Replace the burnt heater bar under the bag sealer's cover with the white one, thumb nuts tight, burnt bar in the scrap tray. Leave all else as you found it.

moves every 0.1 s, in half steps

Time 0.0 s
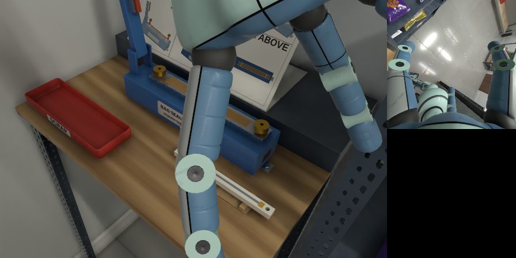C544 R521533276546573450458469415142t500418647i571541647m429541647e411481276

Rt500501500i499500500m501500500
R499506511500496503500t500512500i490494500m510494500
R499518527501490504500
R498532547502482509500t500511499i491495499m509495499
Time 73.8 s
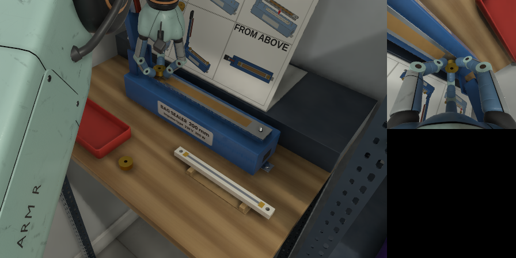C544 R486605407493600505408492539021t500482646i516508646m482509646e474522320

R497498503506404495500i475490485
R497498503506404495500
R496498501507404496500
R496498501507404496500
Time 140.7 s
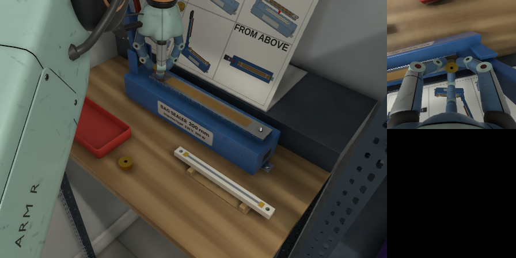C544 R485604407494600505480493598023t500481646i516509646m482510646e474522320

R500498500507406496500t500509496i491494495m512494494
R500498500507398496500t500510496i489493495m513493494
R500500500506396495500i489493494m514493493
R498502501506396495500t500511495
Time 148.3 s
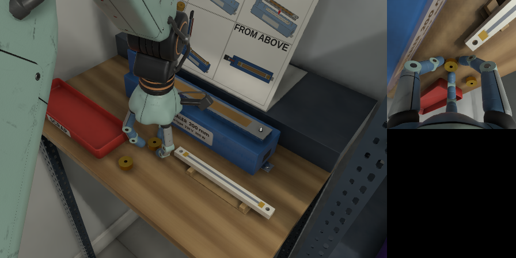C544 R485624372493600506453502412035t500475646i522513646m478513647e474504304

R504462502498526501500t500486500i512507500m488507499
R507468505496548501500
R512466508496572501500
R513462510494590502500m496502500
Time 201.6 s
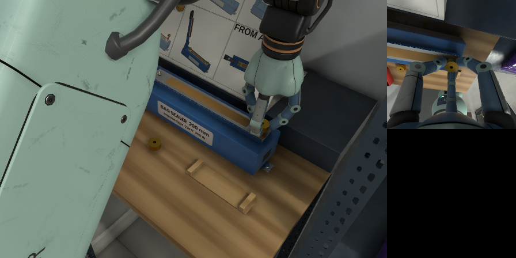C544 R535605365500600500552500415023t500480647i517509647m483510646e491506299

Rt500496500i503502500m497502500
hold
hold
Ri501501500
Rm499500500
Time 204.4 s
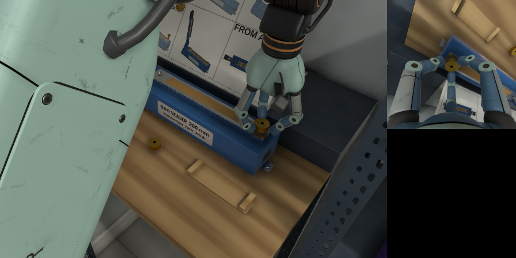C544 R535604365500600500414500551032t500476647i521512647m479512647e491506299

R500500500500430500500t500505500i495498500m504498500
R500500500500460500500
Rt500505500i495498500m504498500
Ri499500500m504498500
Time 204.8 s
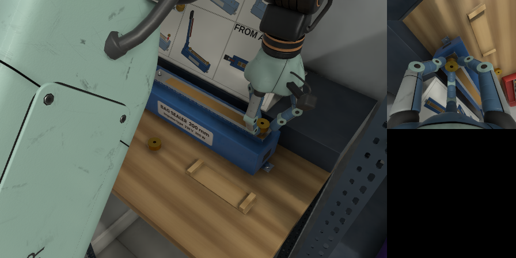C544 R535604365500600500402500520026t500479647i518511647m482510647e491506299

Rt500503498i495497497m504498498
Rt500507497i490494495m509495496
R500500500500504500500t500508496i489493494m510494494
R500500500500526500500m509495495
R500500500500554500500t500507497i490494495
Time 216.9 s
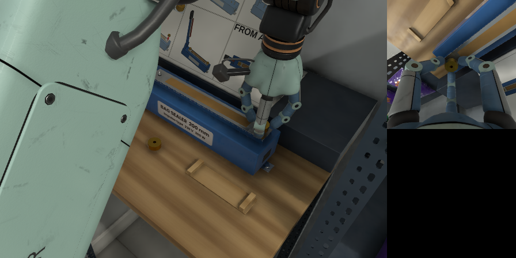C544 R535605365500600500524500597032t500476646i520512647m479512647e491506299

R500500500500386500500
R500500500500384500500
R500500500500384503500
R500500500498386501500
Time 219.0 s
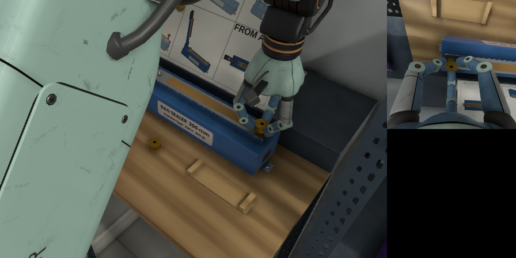C544 R535605365500600500465500594022t500481646i517509646m484509646e491506299

R500500500499616498500
R500498500499614498500
R500500500502616499500
R500500500502616499500
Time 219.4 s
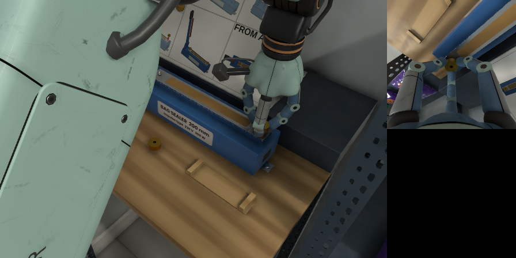C544 R536605365500600500550500587022t500481646i517509646m484509646e491506299

R500498500500616500500
R498500501500614500500
R498500501500614500500
R498498501499614498500
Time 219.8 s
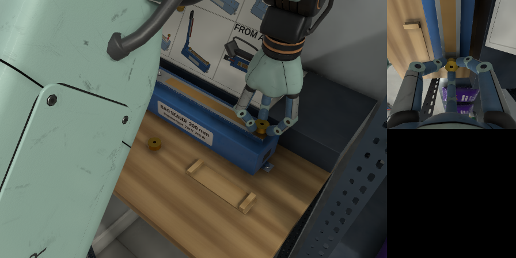C544 R535605365500600500598500519022t500481646i517509646m484509647e491506299

R500500500500614497500m513491493
R500500500502616499500
R500498500502616499500
R500500503500614500500
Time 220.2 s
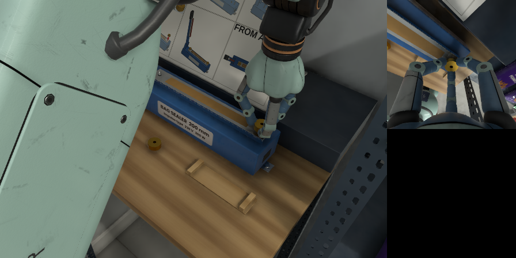C544 R535605365500600500578500437022t500481646i517510646m484509647e491506299

R500500503499614498500
R500500500499614498500
R500500500502614499500
R500498500502612499500
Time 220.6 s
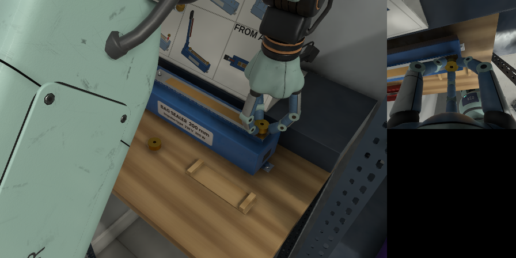C544 R535605365500600500503500400022t500481646i516510646m484509647e491506299

R500498500500596500500
R501500502499570498500t500508497i490495496m510493495
R501500502499540498500t500503499i497498499m503498499
Rt500499500i501500500m499500500
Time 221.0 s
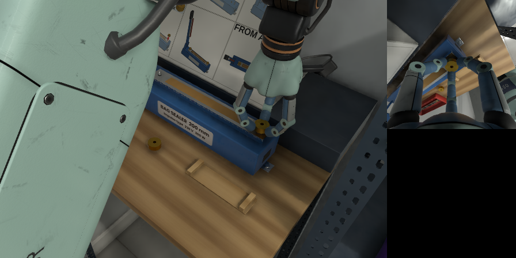C544 R535605365500600500460500408023t500481646i517510647m483510647e491506299

R500500500500502500500t500496500i503501500m497501500
Rt500496500m497501500
R500500500i502501500
Rm498501500
hold
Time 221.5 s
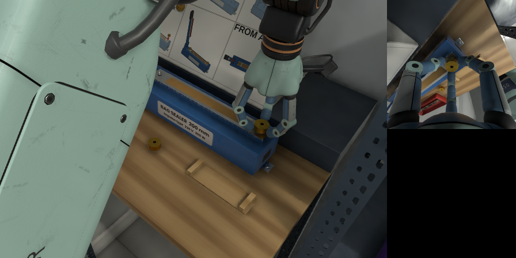C544 R535605365500600500460500408030t500477646i520512647m480511647e491506299

Rt500499500
Ri501500500
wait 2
R500500500500474500500
R500500500500442500500
R500500500498418501500
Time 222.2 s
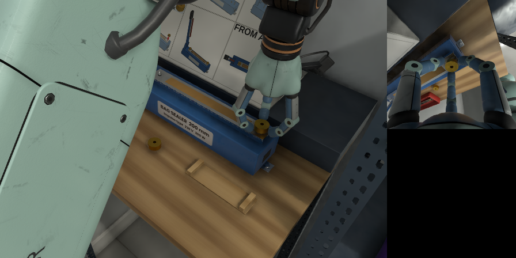C544 R535605365500600500480500402032t500476646i521512647m479512647e491506299

R500500500500400503500
R500500500501392502500
R500500500500392500500
R500500500500392500500
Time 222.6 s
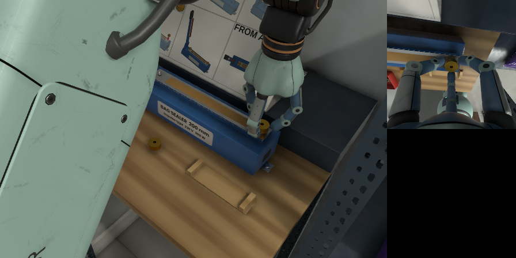C544 R535605365500600500554500416032t500476646i521512647m479512647e491506299

R500500500501392502500
R500500500501392502500
R500500500498392501500
R500500500498390501500
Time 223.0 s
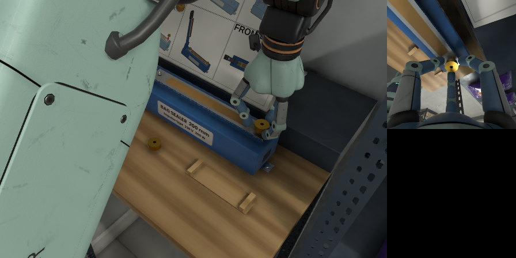C544 R535605365500600500598500482032t500476646i521512647m479512647e491506299

R500500500500392500500
R500500500501392502500
R500500500501392502500
R500500500500392500500
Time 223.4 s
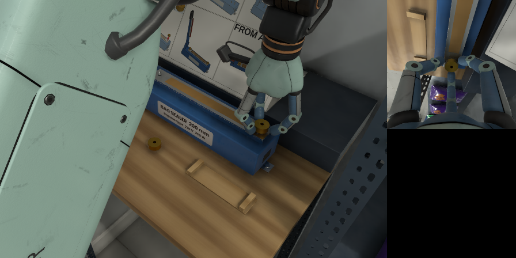C544 R535605365500600500581500559032t500476646i521512647m479512647e491506299

R500500500500392500500
R500500500498392501500
R500500500498390501500
R500500500500390500500
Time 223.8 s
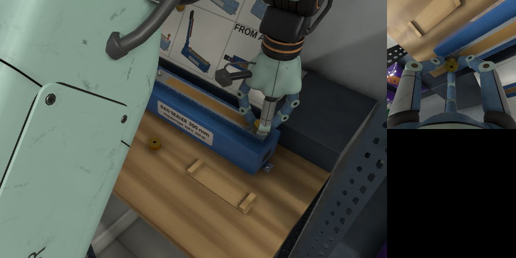C544 R535605365500600500511500599032t500476646i521512647m479512647e491506299

R500500500500392500500
R500500500500392500500
R500500500500396500500
R500500500498410501500
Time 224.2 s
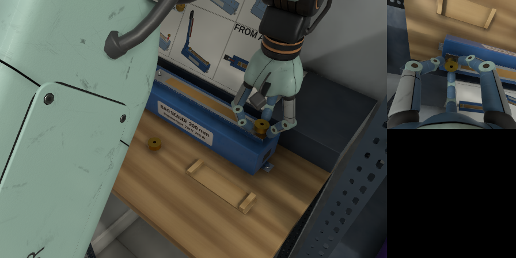C544 R535605365500600500436500577032t500476646i521512647m479512647e491506299

R500500500498430501500t500506500i495498500m506497499
R500500500500462500500t500510500
R500500500500488500500t500505500i495498500
R500500500500498500500t500501499i498499499m501499499
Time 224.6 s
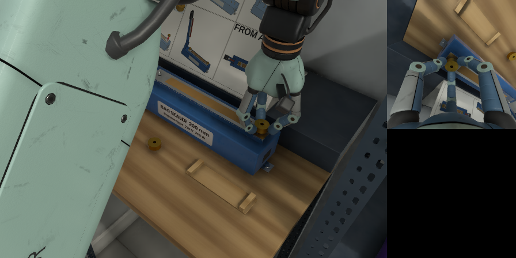C544 R536605365500600500415500552025t500480648i518511647m482510647e491506299

Rt500504497i493496496m507496496
Rt500509496i489493494m512493494
R500500500500504500500t500510496i488492494m512493494
R500500500500528500500t500508497i491494496m509495496
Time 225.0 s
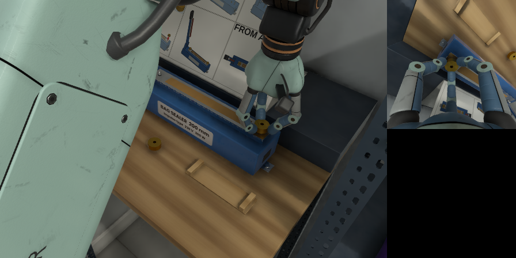C544 R535605365500600500417500555023t500481646i517510646m484510646e491506299

R500498500500554500500
R500498500502580499500
R500500500502600499500m509494496
R500500500500608500500i489495495
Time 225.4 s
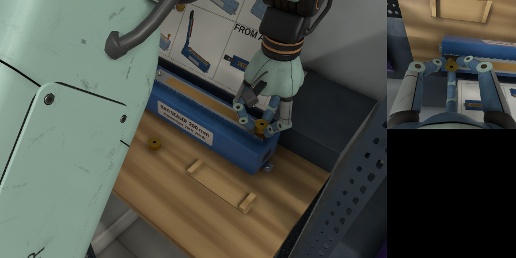C544 R536605365500600500466500594023t500480646i518510646m484510646e491506299

R500500500500608500500t500509496i488494494m511493495
R500500500500608500500t500511496i487493494m512492494
R500500500500608500500t500511495i486492493m513492493
R500500500500608500500
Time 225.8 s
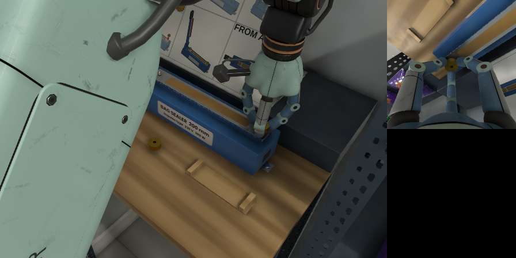C544 R536605365500600500545500589022t500481646i517510646m484509646e491506299

R498500501499608498500
R500498500499610498500
R500500500502610499500
R500500500502608499500
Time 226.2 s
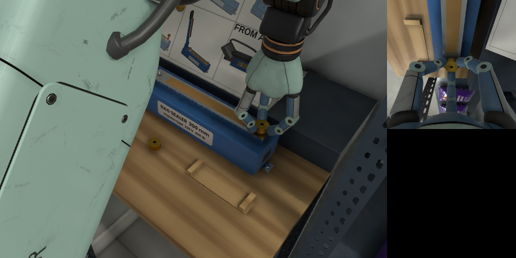C544 R535605365500600500596500527022t500481646i517510646m483509646e491506299

R500498500500608500500
R500500500500608500500
R500500500499608498500
R500498500499608498500
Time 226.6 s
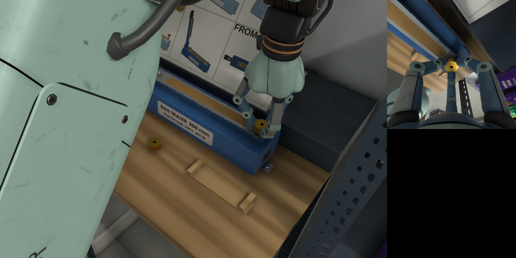C544 R535605365500600500586500449022t500481646i517510646m483509646e491506299

R501500502500608497500
R500500500502608499500
R500498500500608500500
R500500500500608500500
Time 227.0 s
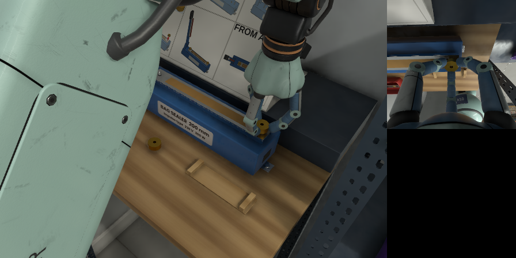C544 R535605365499600500522500402022t500481646i516510646m483509646e491506299

R500500500499604498500
R500498500499590498500
R501500502500570500500t500508496i491494495m510494495
R500498500500540500500t500503499i497498499m504498499
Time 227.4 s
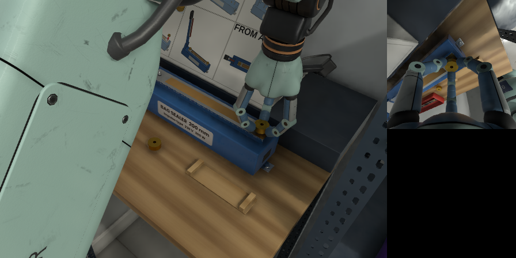C544 R535605365499600500462500407022t500481646i517510646m483510646e491506299

R500498500t500499500i501500500m499500500
Rt500497500i503502500m497501500
Rt500497500m497501500
hold
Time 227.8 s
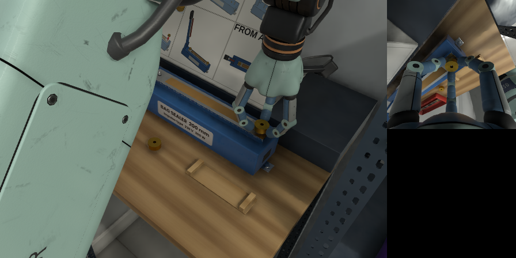C544 R535605365500600500460500408029t500477646i520512646m480511647e491506299

Rm499501500
Rt500499500i501500500m499501500
Rt500499500
Rt500499500i501500500
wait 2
R500482500
R497466500500494500500t500496500i503502500m497502500
R490472501502472499500
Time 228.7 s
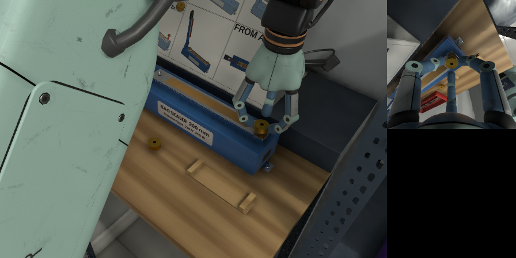C544 R535601365500600500462500407033t500475646i521512646m479512647e491505298

R483488502500448500500t500497500
R474498504501424502500
R470502505501406502500
R466502503501398502500
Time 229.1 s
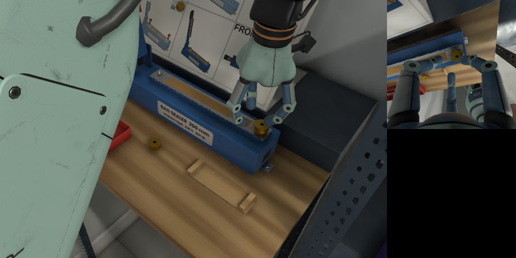C544 R530600366500600501515501401038t500473646i524514646m476514647e488503297

R466502503501396502500
R466502503503396500500
R467502505503398500500
R466504503501398502500
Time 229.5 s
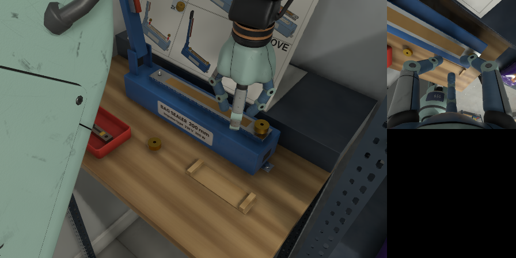C544 R523600367499600502580502440039t500473646i524514646m476514647e485501297

R466504503501396502500
R466502503503396500500
R467502505503398500500
R466502503503396500500
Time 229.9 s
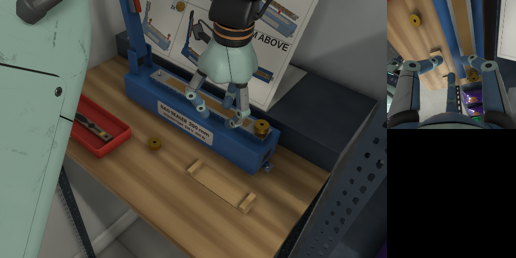C544 R515601368498600502599501514039t500473646i524514646m476514647e482500296

R466504503503396500500
R466502503503396500500
R467502505503398500500
R467502505504396499500
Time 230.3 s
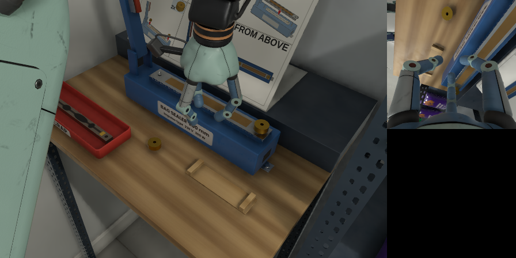C544 R508602369497600503561500579039t500473646i524514646m476514647e479499296

R466502503504396499500
R466504503504398499500
R467506505504398499500
R470508505504398499500
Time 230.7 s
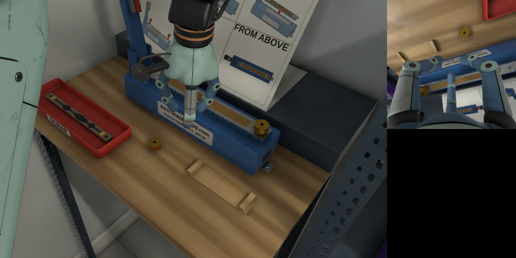C544 R500602370497600504487496599039t500473646i524514646m476514647e477498295

R473512502504396499500
R474518501504396499500
R476522502506396498500
R479524503506396498500
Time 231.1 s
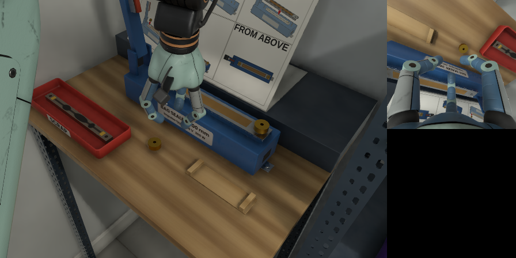C544 R494606371495600504421494561039t500473646i524514646m476514647e475498296

R480526501506396498500
R481528503506398498500
R481528503506398498500
R481528503507398496500
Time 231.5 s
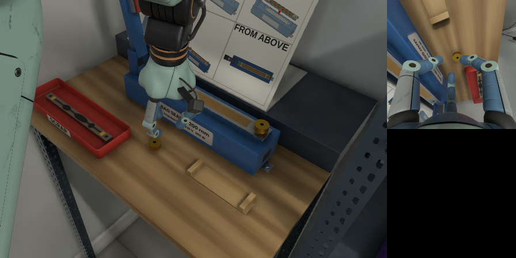C544 R490612371494600505401495488039t500473646i524514646m476514647e475500299

R482528500507396496500
R482526500507400496500
R483524502506410498500
R489520502506432498500
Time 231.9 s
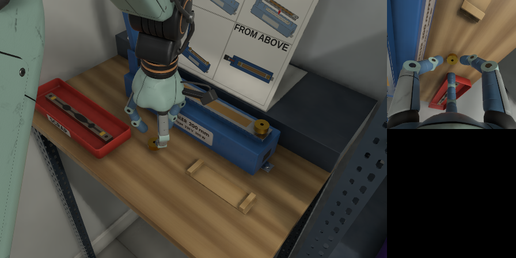C544 R486618372494600505435500424039t500473646i524514646m476514647e474502301

R493514501504454499500
R494506500503476500500
hold
R500498500500500500500
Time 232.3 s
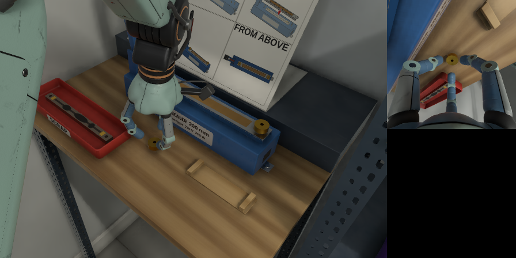C544 R485620372493600506453502412039t500473646i524514646m476514647e474502302

hold
R500502500
R500514500
R500524500
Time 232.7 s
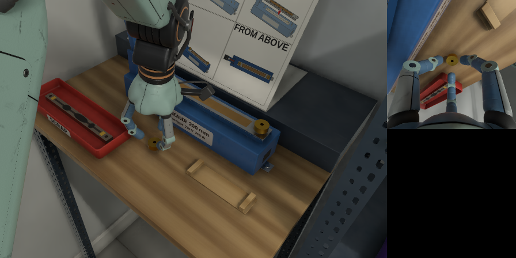C544 R485621372493600506452502412039t500473646i524514646m476514647e474503302

R500526500
R500524500
R499514498
hold
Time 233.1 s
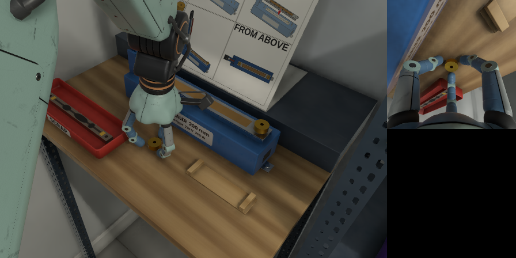C544 R485625372493600506452502412039t500473646i524514646m476514647e475505305

hold
Rt500506500i495497500m506497500
Rt500512500i490494500m511494500
Rt500512500i490494500
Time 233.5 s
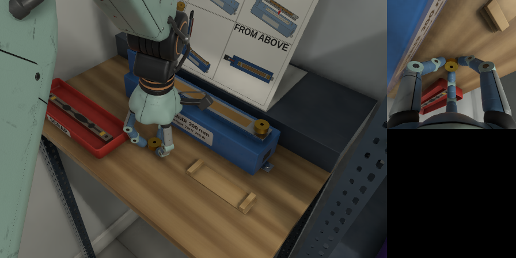C544 R485625372493600506452502412025t500480647i518511647m482510647e475505305

Rt500502499i497498499m504498498
Rt500504497i494496496m507496495
Rt500508495i488493493m512493492
Rt500510495i487493493m512493493
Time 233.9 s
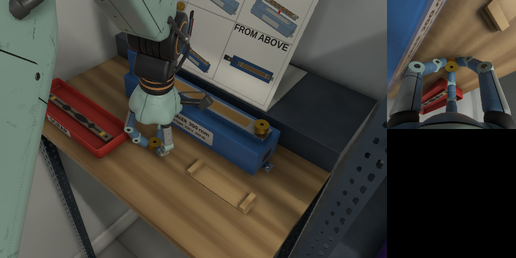C544 R485625372493600506452502412022t500481646i518509646m484509646e475505305

hold
Rm511493495
hold
hold
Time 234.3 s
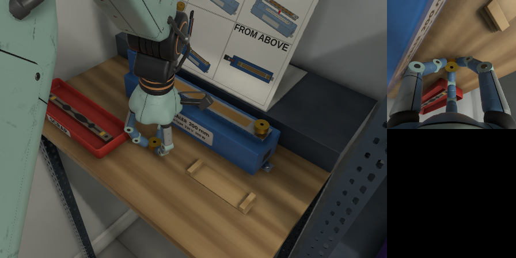C544 R485625372493600506452502412022t500481646i517510646m484510646e475505305

R501480502
R502458506500498500500
R504432517500496500500
R506418532500494500500
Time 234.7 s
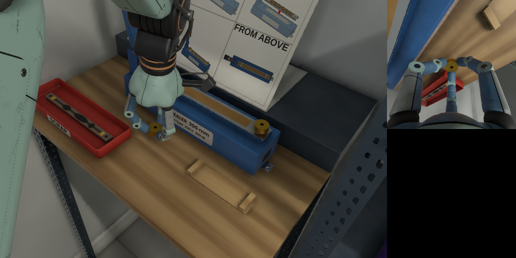C544 R486614374493600506454502411022t500481645i517510646m484509646e474502302

R509416548500492500500
R512426563500490500500
R513448583500490500500
R511470599500492500500
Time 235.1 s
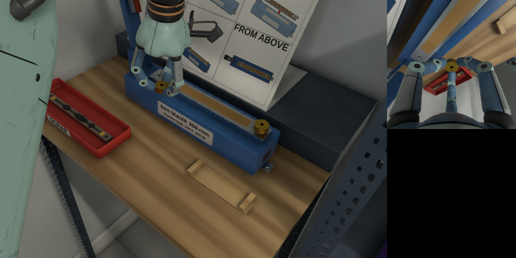C544 R488600390493600505461502408022t500481645i517510646m484509646e474505305

R497490598
R483500588502498499500
R482508562
R487512537
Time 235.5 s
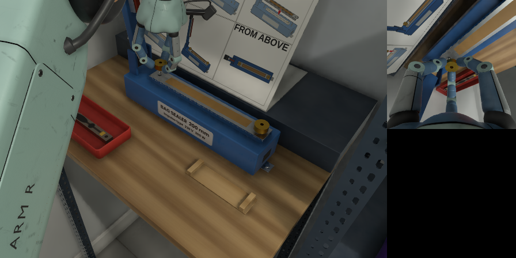C544 R486600406493600505462502407022t500481645i517510646m484509646e475519318

R493510516
hold
hold
hold
